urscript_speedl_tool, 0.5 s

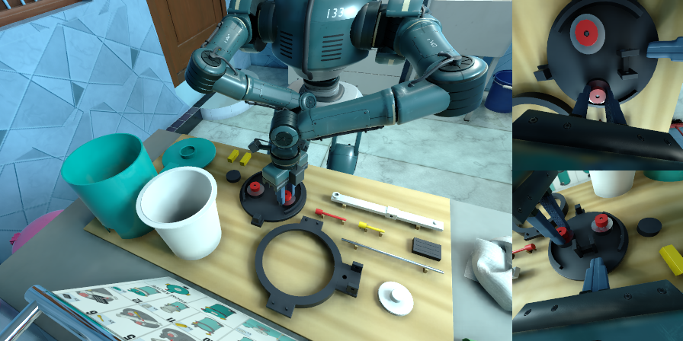R 19 548 565, -40 61 -68, -86 0 51, 0. L 31 538 455, 0 100 0, 73 0 68, 26. Base. Camera 583, -6 70 72, 100 9 0

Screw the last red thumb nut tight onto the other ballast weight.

speedl(in_tool([0.000, 0.000, 0.000, 0.00, 0.00, 0.00]), a=5) # right
rq_move(254) # right
speedl(in_tool([0.000, 0.000, 0.000, 0.01, 0.01, 1.76]), a=5) # left
rq_move(255) # left
set_base([0.000, 0.000, 0.000])
